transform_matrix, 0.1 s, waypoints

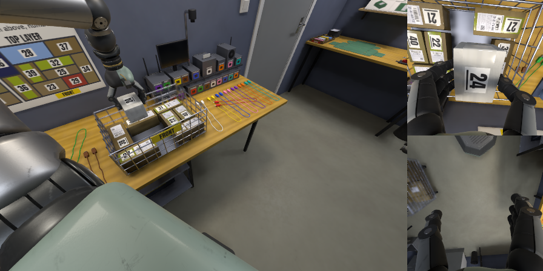R 438 -305 395, 0 0 -100, 48 88 0, 126, tips 0 -75 145, 23 74 147, 0 74 147, -23 74 147. L 421 550 249, 1 0 -100, -91 41 -1, 72, tips 0 47 145, 23 -43 147, 0 -43 147, -23 -43 147. Base. Head 29 49. Camera 122 39 615, 58 32 -75, 48 -88 0
right matrix: -0.877 0.480 -0.003 0.438 0.480 0.877 0.002 -0.305 0.004 0.001 -1.000 0.395; gripper: 0.126; thumb: 0.000 -0.075 0.145; index: 0.023 0.074 0.147; middle: 0.000 0.074 0.147; ring: -0.023 0.074 0.147
left matrix: -0.410 -0.912 0.006 0.421 -0.912 0.410 0.000 0.550 -0.002 -0.006 -1.000 0.249; gripper: 0.072; thumb: 0.000 0.047 0.145; index: 0.023 -0.043 0.147; middle: 0.000 -0.043 0.147; ring: -0.023 -0.043 0.147
base: 0.000 0.000 0.000
head: 0.500 0.849

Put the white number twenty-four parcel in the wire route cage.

left matrix: -0.410 -0.912 0.005 0.412 -0.912 0.410 0.004 0.546 -0.005 -0.003 -1.000 0.169; gripper: 0.057; thumb: 0.000 0.032 0.144; index: 0.023 -0.035 0.146; middle: 0.000 -0.034 0.147; ring: -0.023 -0.034 0.146
head: 0.491 0.851
